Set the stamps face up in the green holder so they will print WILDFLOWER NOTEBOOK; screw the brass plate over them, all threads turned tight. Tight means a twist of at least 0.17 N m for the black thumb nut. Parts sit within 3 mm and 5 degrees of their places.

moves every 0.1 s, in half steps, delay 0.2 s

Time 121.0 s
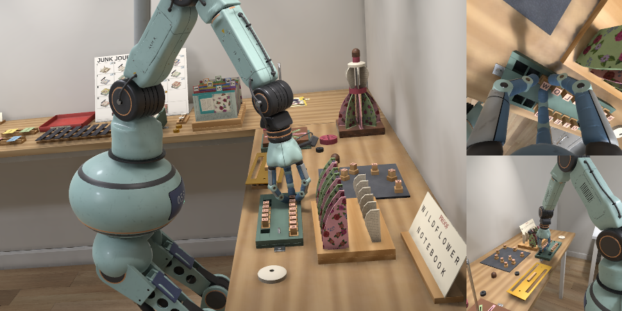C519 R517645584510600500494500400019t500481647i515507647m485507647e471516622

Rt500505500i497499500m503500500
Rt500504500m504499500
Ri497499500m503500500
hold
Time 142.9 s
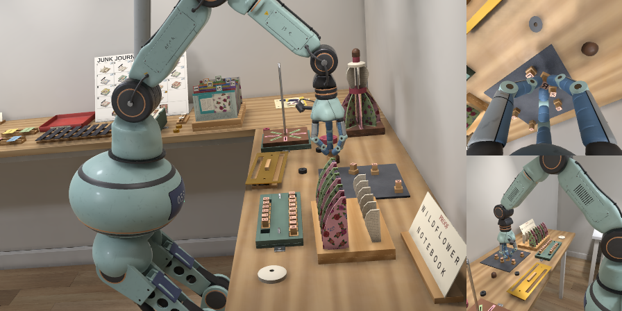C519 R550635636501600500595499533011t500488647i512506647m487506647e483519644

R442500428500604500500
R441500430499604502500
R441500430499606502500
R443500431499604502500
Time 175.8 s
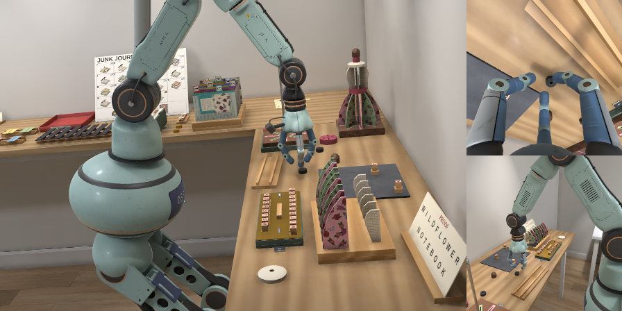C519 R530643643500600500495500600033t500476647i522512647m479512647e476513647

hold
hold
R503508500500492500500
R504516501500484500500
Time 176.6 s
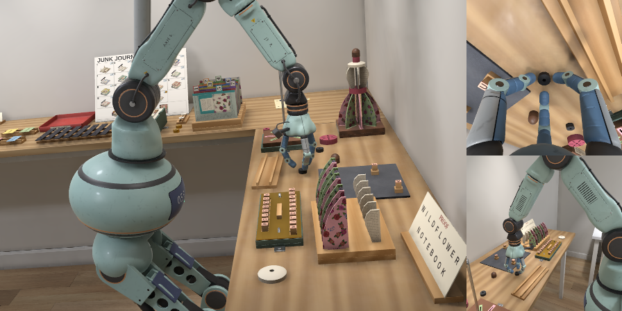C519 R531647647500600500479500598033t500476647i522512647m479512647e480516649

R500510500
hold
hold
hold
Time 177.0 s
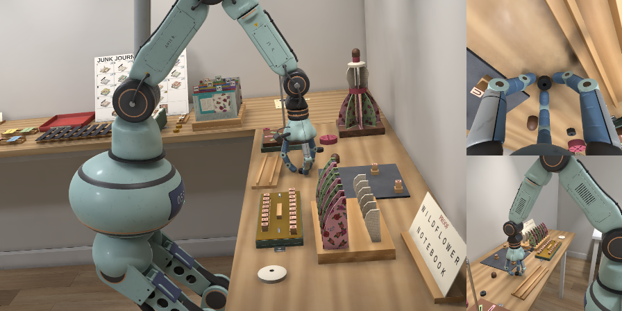C519 R531651647500600500479500598033t500476647i522512647m479512647e482518649

Rt500507500i493497500m506496500
hold
Ri494497500
hold
Rt500503499i497498499m504498498
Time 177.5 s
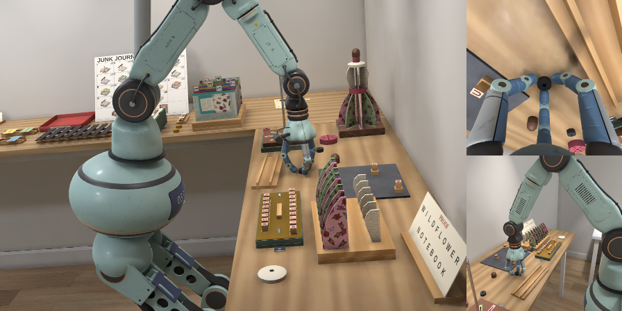C519 R531651647500600500479500598024t500480647i518510647m482510647e482518649

Rt500504499i496497499m505498498
Rt500505499i495496498m506497497
Rt500506498i494496497m507497496
Ri493495496m508496496
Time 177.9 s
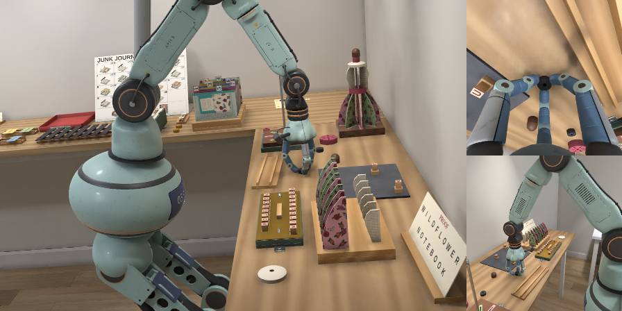C519 R531651647500600500479500598021t500482647i516509647m484509647e482518649

Rt500506497i492495495m508495496
hold
hold
R500486500
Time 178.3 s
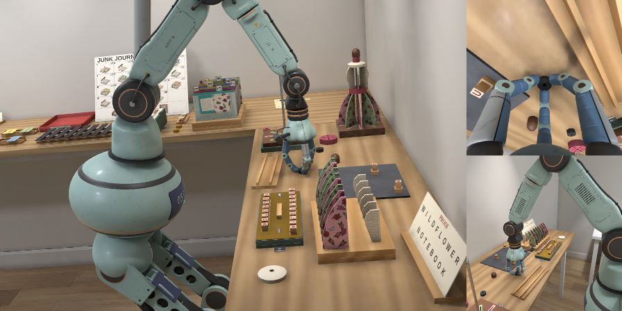C519 R531651647500600500479500598020t500482647i516509647m485509646e482518649

R498470493
R490454471500498500500
R478450444500496500500
R467460414500496500500
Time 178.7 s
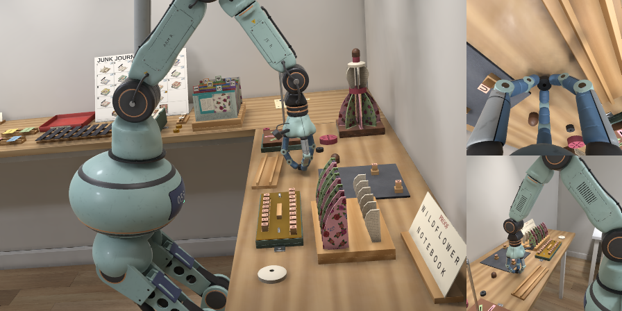C519 R531647646500600500478500598020t500482647i516509646m485509646e480516649

R459476395500496500500
R457490388500494500500
R455498387499494502500
R455500384499494502500
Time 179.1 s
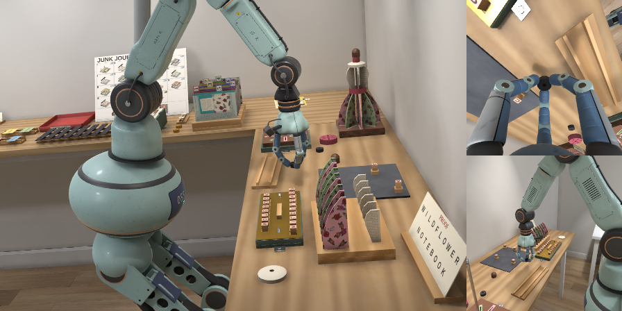C519 R523640627501600501475500597020t500482647i516509646m485509646e471510642

R457502388
R462502400497496500500
R469502421497496500500
R479508452
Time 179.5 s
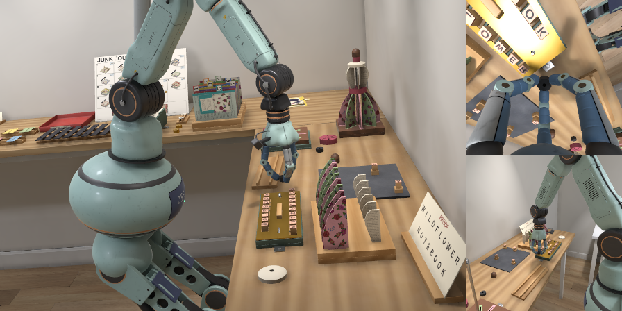C519 R514640603500600501472499596020t500482647i516509646m485509646e468510633

R491514480
R499510494
hold
hold
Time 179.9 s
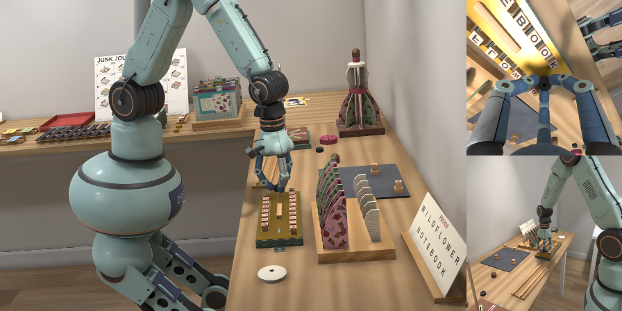C519 R510641594500600500470500595020t500482647i516509646m485509646e468511628

hold
R500504500
R500508500
R500508500
R500506500
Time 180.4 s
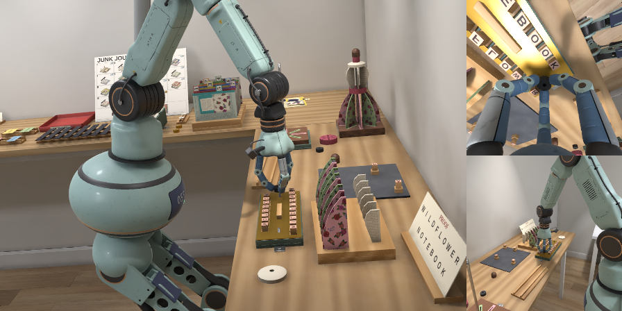C519 R510642594500600500470500595020t500482647i516509646m485509646e468512628

R500506500
R500508500
R502508501
R500508500
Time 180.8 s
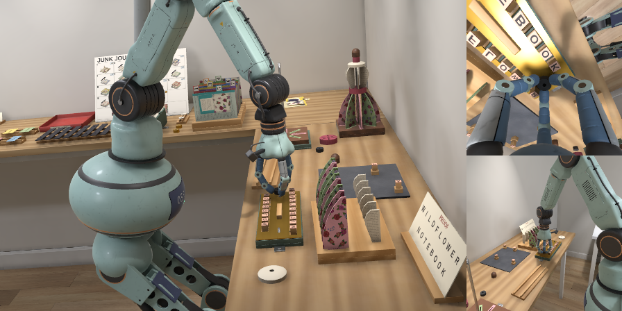C519 R510643594500600500470500596020t500482647i516509646m485509646e469512627

R500506500
hold
hold
Rt500493500i504502500m496502500
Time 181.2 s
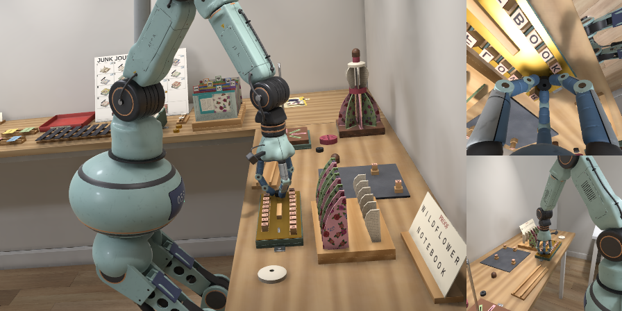C519 R510645594500600500470500596020t500483647i516509646m484509647e470513627

Rt500488500i507504500m493504500
Rt500485499i510505500m491505500
Rt500494500i506503500m494503500
Rt500503500i500500501m500501500
Rt500507500i497499500m503498500
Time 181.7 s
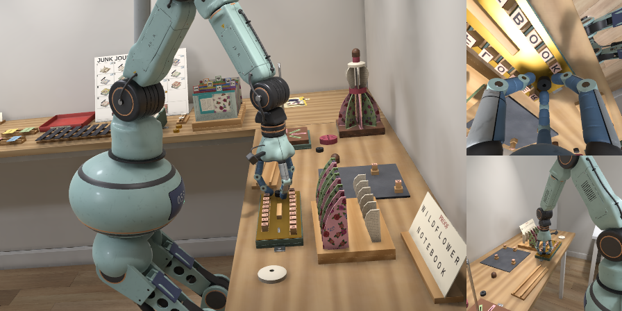C519 R510645594500600500470500596034t500472647i521512646m479512646e470513627

Rt500506500i496498500
hold
hold
hold
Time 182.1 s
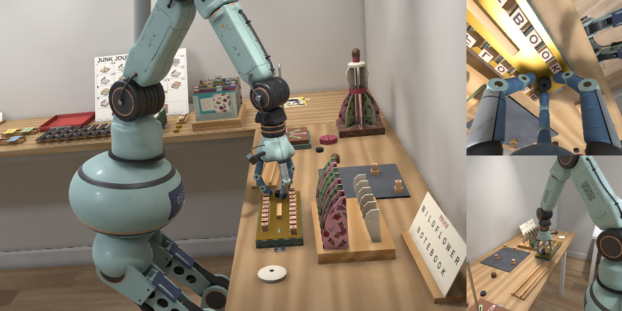C519 R510645594500600500470500596034t500475646i522512647m479513647e470513627

hold
R500492500
R500486500
R500484500
R500486500
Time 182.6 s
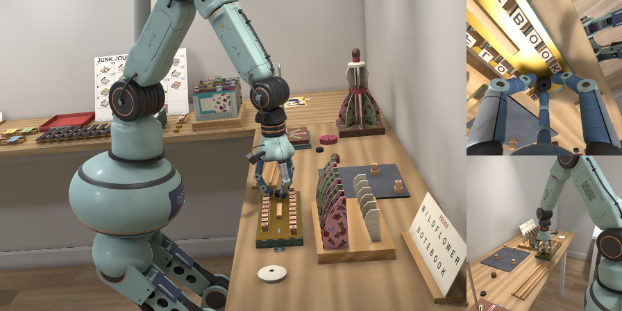C519 R510644594500600500470500595030t500477646i520511646m480511646e469513627

R500492500
hold
hold
R500500500500488500500t500504500i496498500m504498500
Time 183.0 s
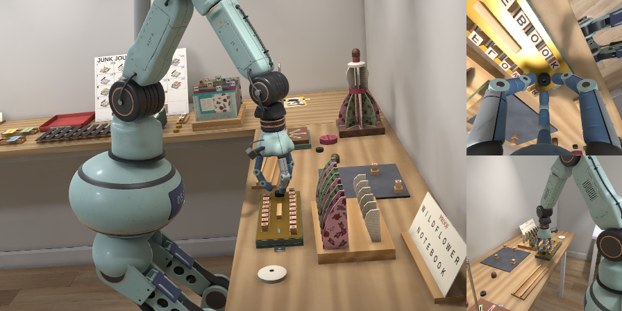C519 R510642594500600500470500595030t500477646i520511646m480511646e468511628

R500502500500478500500
R500502500500476500500t500505500m504498500
R500500500500476500500t500505500i496498500m504498500
R500500500500476500500t500502500i498499500m502499500
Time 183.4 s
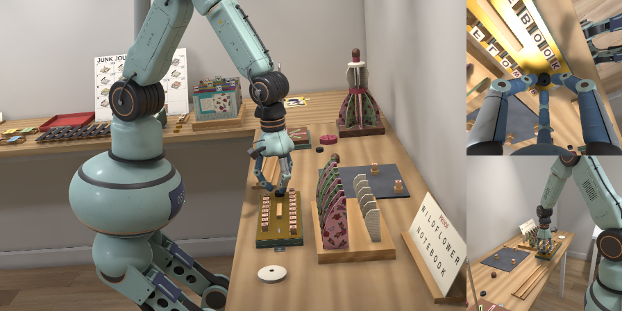C519 R510642594500600500463500593025t500480646i517510646m482510647e468512628

R500502500500476500500t500507497i490494495m510494495
R500508500500486500500t500502500i498499500m502499500
R500514500500502500500t500508497i491495495m510494495
R500512500500548500500t500513493i484491490m516491490
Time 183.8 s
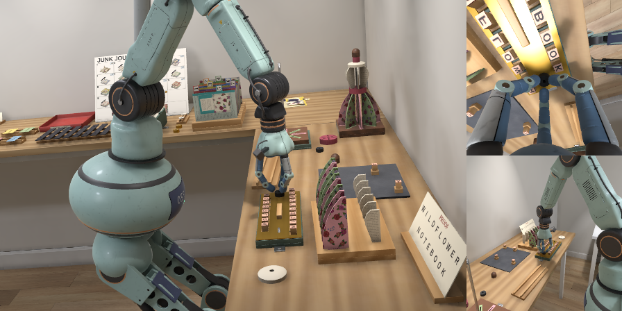C519 R510642594500600500447500585015t500484646i513508646m486508646e468512628

R500508500500592500500t500501500i499500500m501500500
R497506500502614501500t500503499i498499500m502499500
R496504502502620501500t500505498i495498498m505498498
R497504503500620500500t500504498i495498497m505498497
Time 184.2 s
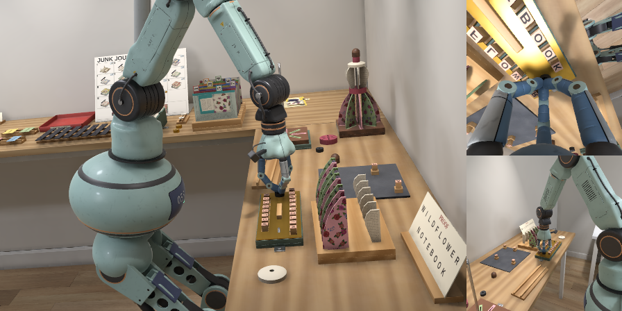C519 R511643594500600500466501594000t500490644i506502641m494502642e469512627

R497506503500620500500t500503499i497499499m503499499
R497504503502620501500t500501500i499501500m501501500
R497504503502620501500t500495503i506505504m494505504
R500506503502620501500t500494504i506505504m494505504
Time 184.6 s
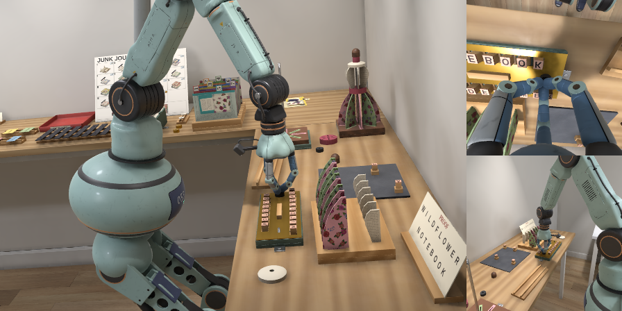C519 R510643593501600499559500581000t500490644i506502642m494502642e469512627

R500506503500620500500t500493504
R502506501500618500500t500493504i506505504m494504504
R502508501500618500500t500492503i506505503m493504503
R500508500501620498500i507506504m493505504
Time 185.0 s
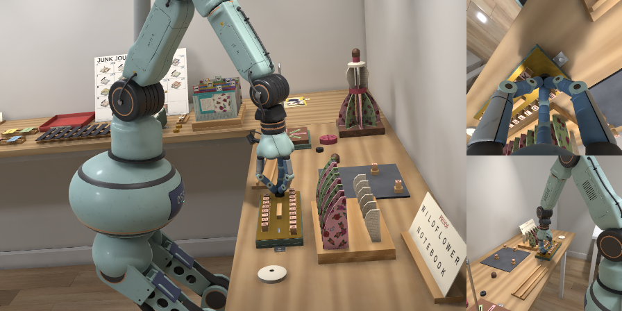C519 R510643594500600499600500506003t500489645i508504644m492504644e469512627

R499510502501620498500t500492503i507506504m492505504
R500510500500620500500i507506504m492505504
R500510500502620501500t500501499i508507504m491505504
R500510500502622501500t500504498i508507504
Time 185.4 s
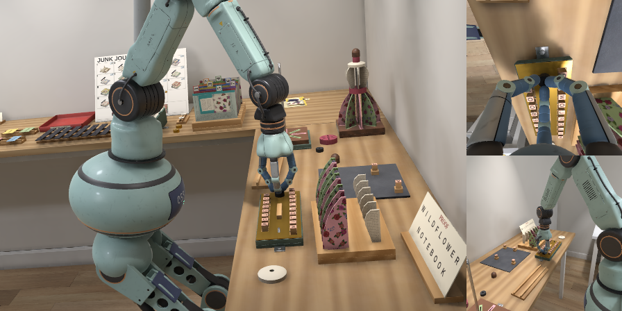C519 R510643594500600500569499428010t500482648i510505645m491506645e469512627

R501510498500620500500i509508505m490505505
R501510498500618500500t500503499i509508505m489505505
R498510499500618500500i510508505
R498510499500620500500i510508506m489505506
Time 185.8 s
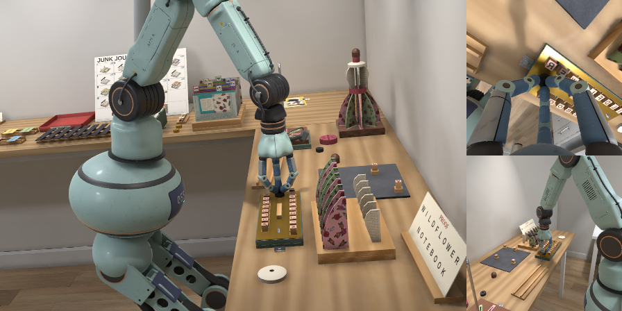C519 R510643594500600500498500400010t500483647i510505645m490507645e469512627

R498510499502620501500i511508506
R498510499502618501500m488506506
R498512499500618500500i511507505m489506505
R498512499500620500500i502501501
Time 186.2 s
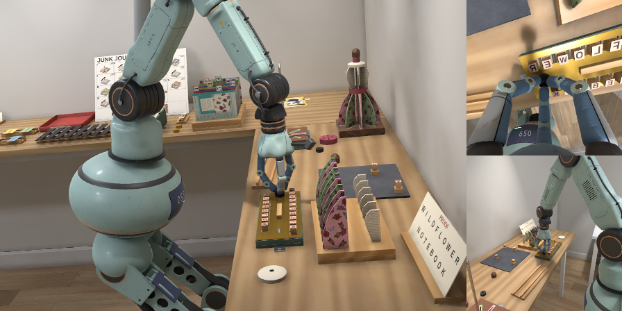C519 R510643594500600500416500446011t500485647i511508646m488506646e469512627

R499512502500612500500i494495497m489507505
R499512502499570502500i493494496
R500512500499528502500i494495497m488507505
R500512500500506500500
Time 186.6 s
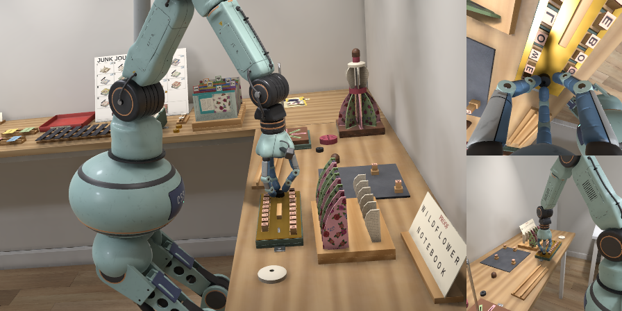C519 R510643594500600500404500528017t500485647i518512650m488506646e469512627

hold
Rm487507505
hold
R499502502m487507506
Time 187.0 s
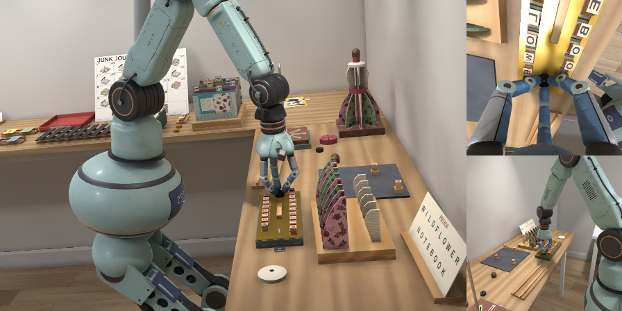C519 R510643594500600500408500539013t500485647i513507647m488507646e469512627

R499496502499492502500
R500496500500452500500m492504504
R500496500500408500500m506496497
R500498500500388500500m510495496
R500500500500384500500m509495496
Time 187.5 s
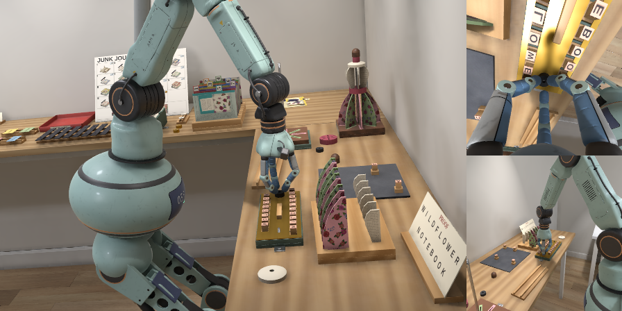C519 R510642594500600500403500525021t500485647i512507647m477513651e468512627

R500500500501382498500
R500500500501382498500
R500500500498382499500
R500500500498382499500
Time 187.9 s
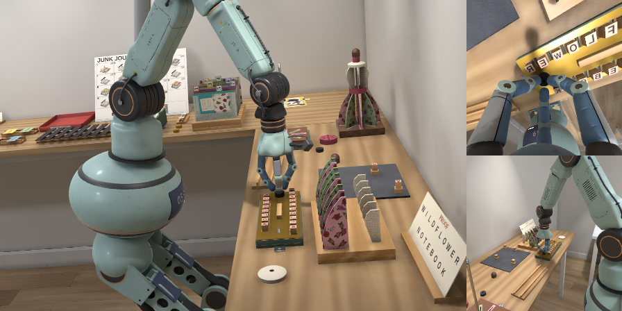C519 R510642594500600500418500443014t500485647i512507647m486508647e468512628

R500500500500382500500
R500500500502384501500
R500500500500382500500
R500500500500382500500
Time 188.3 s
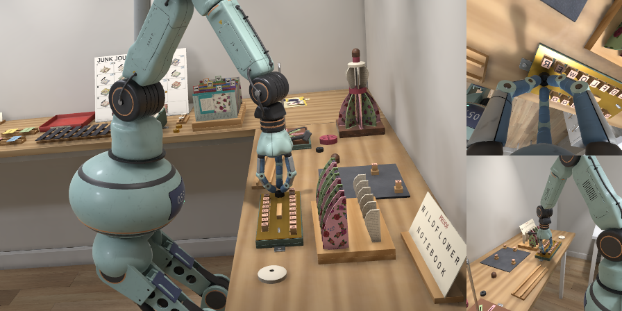C519 R510642594500600500481500402014t500485647i512507647m487508647e468512628

R500500500500384500500
R500500500500382500500
R500500500500382500500
R500500500500382500500
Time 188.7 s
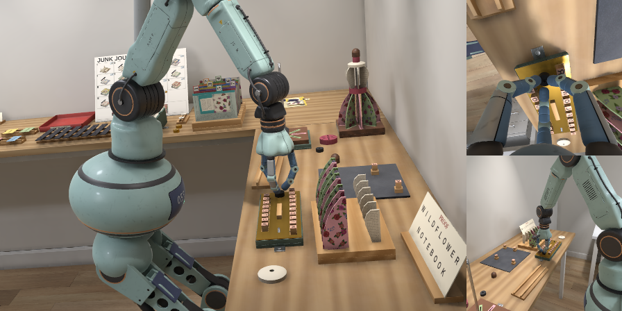C519 R510642594500600500563500422014t500485647i512507647m487508647e468512628

R500500500500382500500
R500500500500384500500
R500500500500382500500
R500502500500382500500
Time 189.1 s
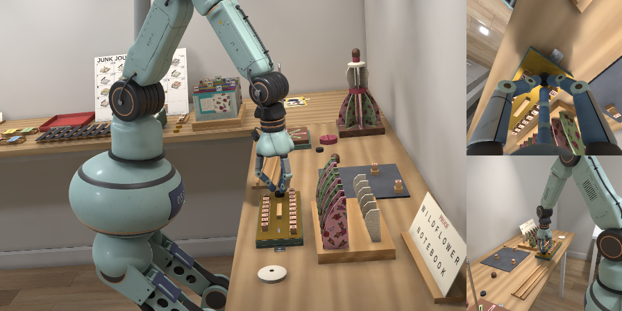C519 R510642594500600500600500509014t500485647i512507647m487508647e468512628

R500502500500384500500
R500500500500382500500
R500500500500382500500
R500500500500382500500
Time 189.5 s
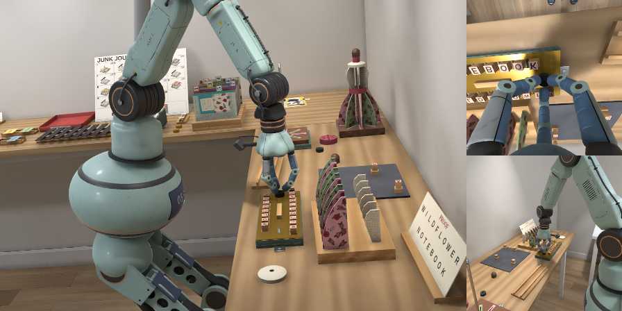C519 R510642594500600500565500576014t500485647i512507647m487508647e468512628

R500500500500382500500
R500500500500392500500
R500500500500432500500
R500500500500474500500
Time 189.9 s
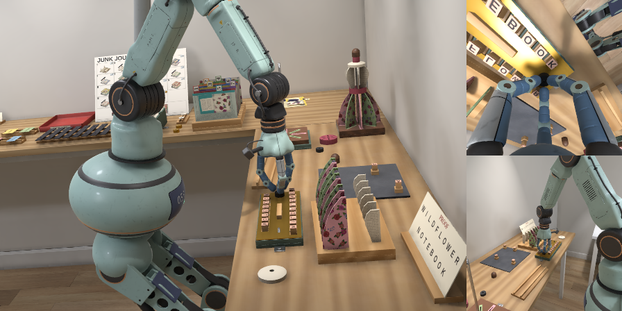C519 R510642594500600500483500599014t500485647i512507647m487508647e468512628

hold
hold
R500508500
R500514500500508500500
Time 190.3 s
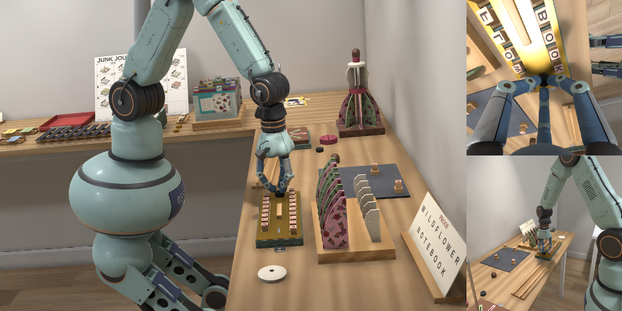C519 R510642594500600500444500583014t500485647i512507647m487508647e468512628

R500512500500548500500
R500510500500594500500i500501500
R500508500500614500500
R500508497500618500500
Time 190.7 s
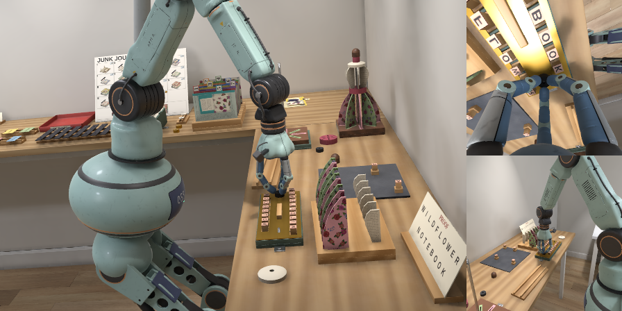C519 R510643594500600500450500587013t500485647i513506646m487508647e469512627

R498508499499618502500m500499500
R500508500499618502500
R500508500500620500500i500502501
R498508499500620500500m500498500
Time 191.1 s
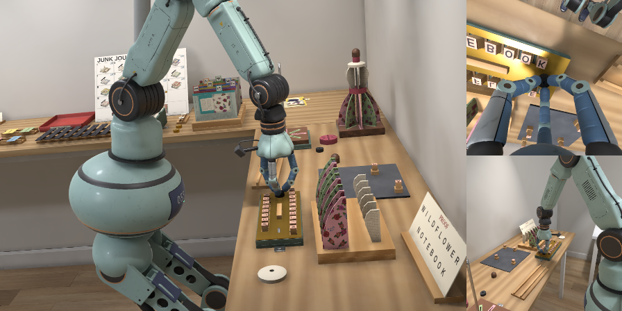C519 R510643594500600500540500592014t500485646i513507646m487509646e469512627

R498508499502618501500
R498508499502618501500m500497500
R498508499499620502500
R498508499499622502500i499502501
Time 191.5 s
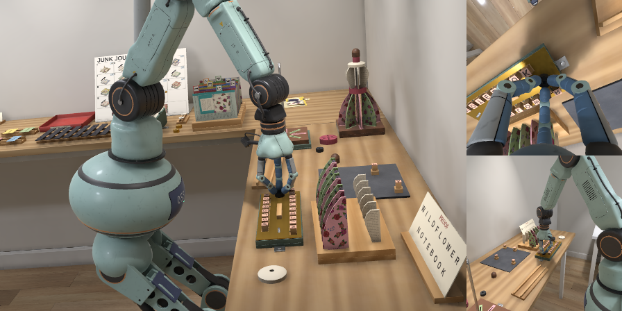C519 R510643594500600500596500528014t500485646i513507646m487509646e469512627

R498508499500618500500
R498508499502618501500
R498508499502620501500i499503501m500497501
R497508500499620502500
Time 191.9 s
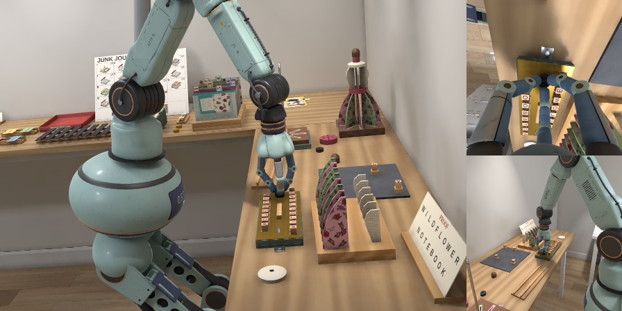C519 R510643594501600500583499444013t500485647i513507646m487508646e469512627

R497510500499620502500
R499510502502618501500
R499510502502622501500i499504501
R499510502500620500500
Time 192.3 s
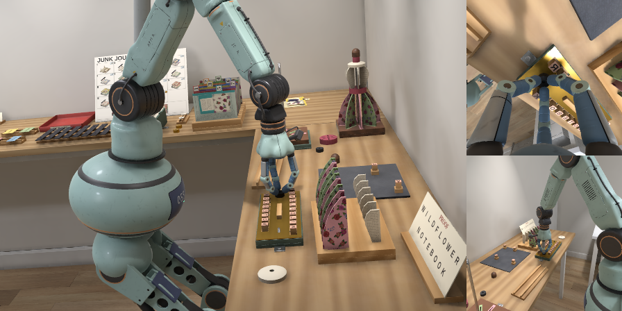C519 R510643594500600499511499401013t500485647i513507647m488507647e469512627

R500510500500620500500
R500510500500618500500
R502510501500620500500
R503510500500620500500i499499499m498498500
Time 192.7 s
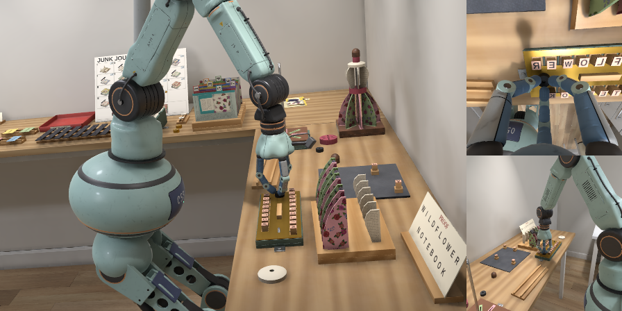C519 R510643594500600500430500429013t500485647i512510647m488507647e469512627

R501510498500620500500
R501508498500612500500i500498499
R501508498500570500500
R501508498499528502500i500498500
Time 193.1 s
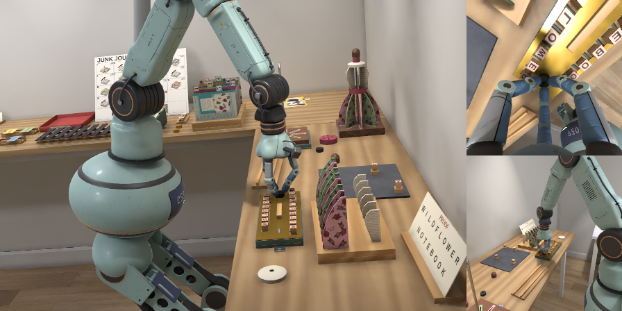C519 R510643594500600500400500509014t500485646i512510647m488507646e469512627

Rt500500501i500497500
Rm499498501
Ri501497500
R500500500
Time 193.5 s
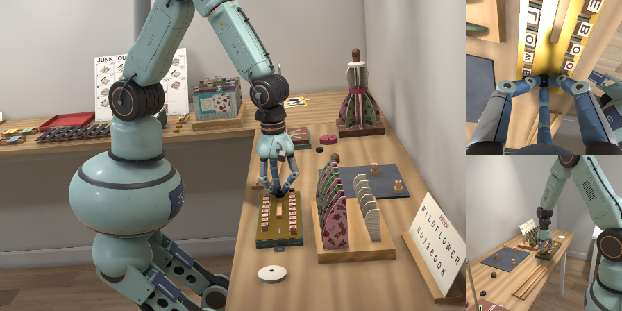C519 R510643594500600500408500539013t500486646i512509647m487507646e469512627

R500494500500492500500
R501494498500452500500
R500496500500408500500i500501500m501501500
R500498500500388500500
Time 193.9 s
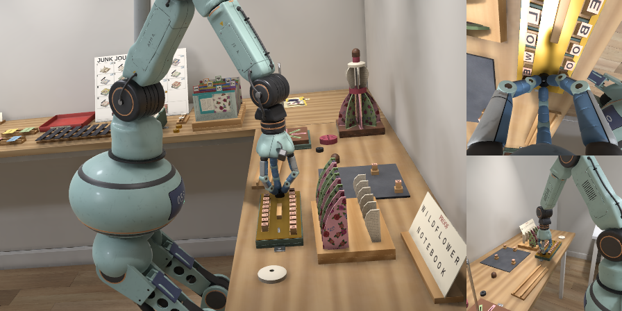C519 R510643594500600500407500537013t500486647i513506647m486506647e469512627

R500500500501382498500
R500500500501382498500
R498500499500382500500
R500500500500384500500
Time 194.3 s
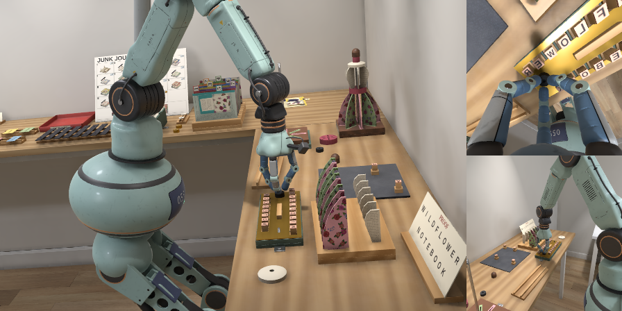C519 R510642594500600500404500473013t500485647i513507647m487507647e468512628

R500500500500382500500
R500500500500382500500
R500500500501384498500
R500500500501384498500
